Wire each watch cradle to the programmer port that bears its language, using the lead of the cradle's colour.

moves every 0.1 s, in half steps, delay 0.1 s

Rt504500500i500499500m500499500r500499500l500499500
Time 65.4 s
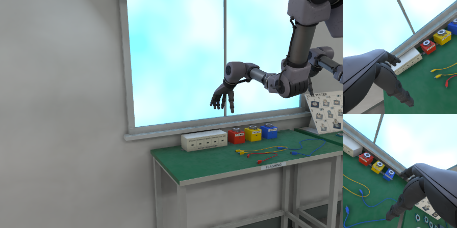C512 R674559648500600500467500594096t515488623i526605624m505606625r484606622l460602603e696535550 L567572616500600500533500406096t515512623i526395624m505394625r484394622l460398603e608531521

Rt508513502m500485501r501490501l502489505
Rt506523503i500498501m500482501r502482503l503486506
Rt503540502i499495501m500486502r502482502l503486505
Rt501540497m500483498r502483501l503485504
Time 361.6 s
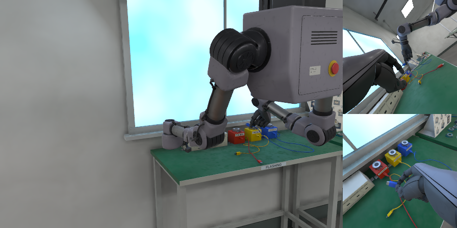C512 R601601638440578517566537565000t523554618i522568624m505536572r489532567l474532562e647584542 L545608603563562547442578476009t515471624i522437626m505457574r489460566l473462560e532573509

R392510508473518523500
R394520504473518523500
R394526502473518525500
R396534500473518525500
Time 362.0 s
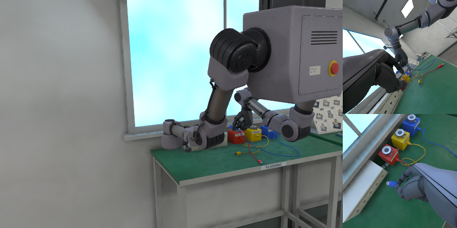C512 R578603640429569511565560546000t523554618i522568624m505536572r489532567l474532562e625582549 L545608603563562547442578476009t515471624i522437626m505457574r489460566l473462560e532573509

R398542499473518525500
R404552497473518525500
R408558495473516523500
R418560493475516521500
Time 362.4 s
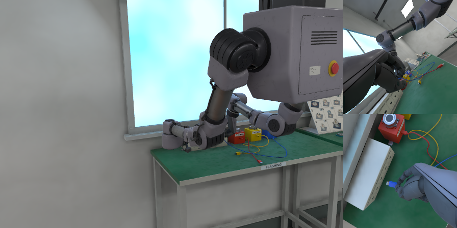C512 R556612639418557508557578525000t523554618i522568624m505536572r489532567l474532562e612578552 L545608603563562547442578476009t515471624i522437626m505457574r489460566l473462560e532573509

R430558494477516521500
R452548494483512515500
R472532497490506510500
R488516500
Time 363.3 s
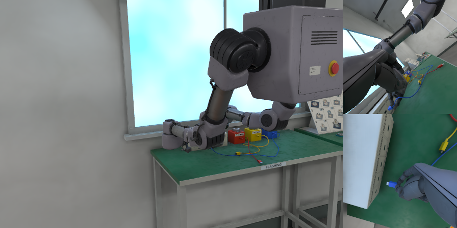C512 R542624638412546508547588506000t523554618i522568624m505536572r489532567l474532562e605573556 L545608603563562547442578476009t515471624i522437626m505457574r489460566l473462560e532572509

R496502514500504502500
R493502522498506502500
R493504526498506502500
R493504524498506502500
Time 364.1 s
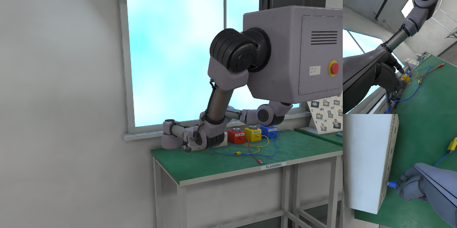C512 R540624645411545512545589502000t523554618i522568624m505536572r489532567l474532562e603569563 L545608603563562547442578476009t515471624i522437626m505457574r489460566l473462560e532573509

R500506502
R498498500
R498490500
R500494502
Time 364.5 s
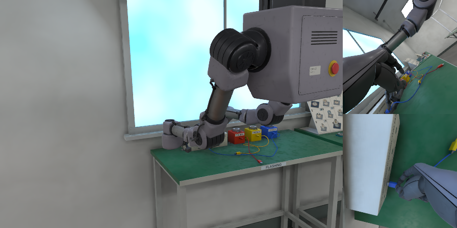C512 R540625645412545512546589502000t522554618i522568624m505536572r489532567l474532562e603569563 L545608603563562547442578476009t515471624i522437626m505457574r489460566l473462560e532572509

R500502504t503505498
R498504508t504504498
R496498510t505504498
R496496510
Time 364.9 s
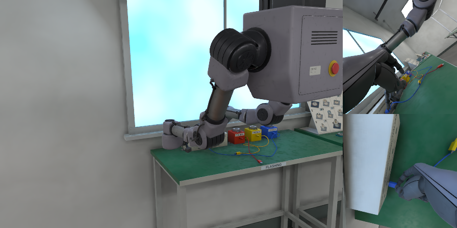C512 R540625645412545512546589502000t524553618i522567624m505536572r489532567l474532562e603568564 L545608603563562547442578476009t515471624i522437626m505457574r489460566l473462560e532572509

hold
Rt503505498i499488496
hold
R496496510
R493494516
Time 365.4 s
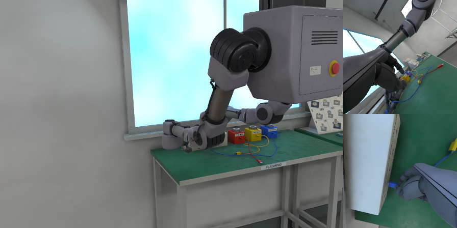C512 R540625645412545512546589501000t524552619i522567624m505536572r489532567l474532562e603568564 L545609603563562547442578476009t515471624i522437626m505457574r489460566l473462560e532572509

R491492520
R489490526
R487490530
hold
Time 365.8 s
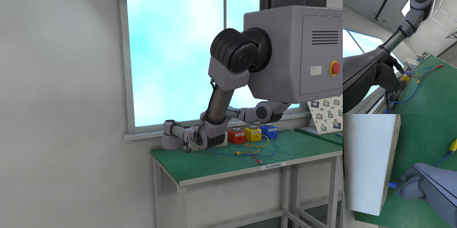C512 R539625646412546511546589500000t523553618i522568624m505536572r489532567l474532562e602566566 L546609602563562547442578476009t515471624i522437626m505457574r489460566l473462560e532572509

Rt503504498
R489490518t505504499
R494492510t507503499
R494494508t508503499
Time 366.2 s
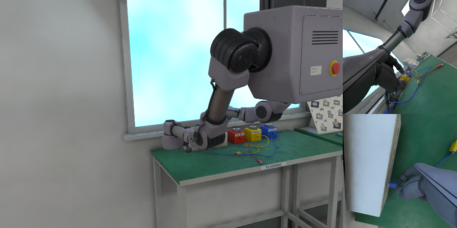C512 R540625646412546512546589500000t522554618i523569624m505536572r489532567l474532562e602566566 L546609602563562547442578476009t515471624i522437626m505457574r489460566l473462560e532573509

Rt508504498
Rt506505497
hold
hold
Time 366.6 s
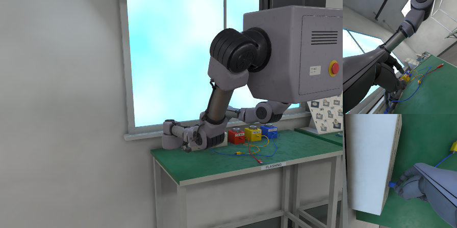C512 R539625646412545512546589502000t526552619i522567624m505536572r489532567l474532562e602567565 L545609603563562547442578476009t515471624i522437626m505457574r489460566l473462560e532572509

R498498504
R502500500
R502500498
hold
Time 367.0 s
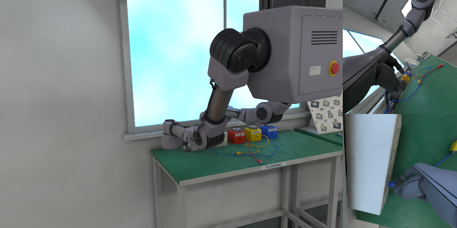C512 R539625646412545512546589502000t528552619i522566624m505536572r489532567l474532562e603567565 L545608603563562547442578476009t515471624i522437626m505457574r489460566l473462560e532572509

R500500500
Rt493506497i499488496
Rt489506498i499487496
Rt489506498i499486495
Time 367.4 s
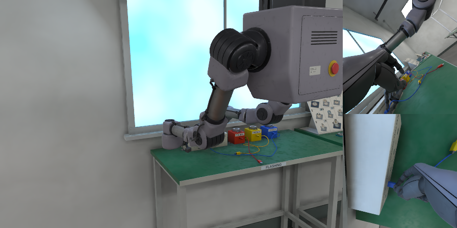C512 R539625646412545512546589502000t525551619i522566624m505536572r489532567l474532562e603568564 L545608603563562547442578476009t515471624i522437626m505457574r489460566l473462560e532572509

Rt489502499i500505500
Rt495503498i501513501
Rt501504498i501514502
Rt506501500i501515501
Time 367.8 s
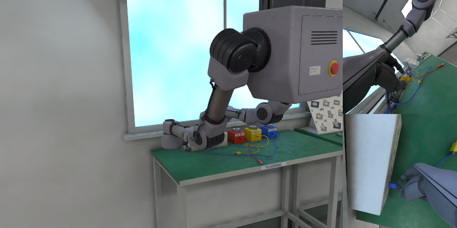C512 R539625646412545512546589502000t516553619i523573624m505536572r489532567l474532562e603568564 L545608603563562547442578476009t515471624i522437626m505457574r489460566l473462560e532572509

Rt506500501i501515500
Rt505499501i501510500
Ri500504500
hold
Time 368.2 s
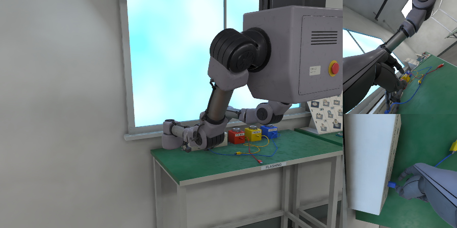C512 R539625646412545512546589502000t523552620i524589625m505536572r489532567l474532562e603568564 L545608603563562547442578476009t515471624i522437626m505457574r489460566l473462560e532572509

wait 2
R504498502 L496492506502500500500
R512496502502500500500 L492484512504500502500
R524494505504498498500 L485468524506500504500
R536492505506494496500 L481454531508500506500
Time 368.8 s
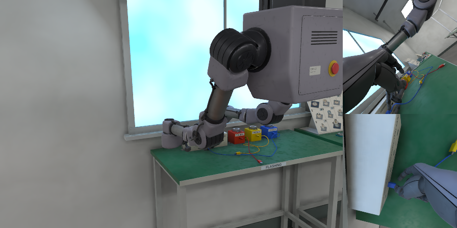C512 R540624646412545512545589502000t524552620i524589625m505536572r489532567l474532562e604568564 L544607604563561548442578477009t515471624i522437626m505457574r489460566l473462560e531572510

R544484502508490494500 L477438539512500508500
R544472496514486494500 L473432543514500508500
R539458485518482491500 L473434541514500508500
R529448479522478489500 L479446533510500506500
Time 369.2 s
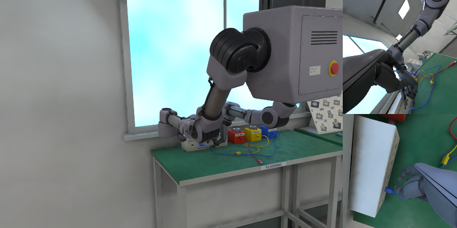C512 R549621646412547510548587512000t524552620i524589625m505536572r489532567l474532562e609572561 L539595612560561552437576483009t515471624i522437626m505457574r489460566l473462560e528567515

R525444475524476487500 L485458524508500504500
R525452479526476487500 L492474514506500502500
R527460485526476489500 L496488506
R528468489526476489500
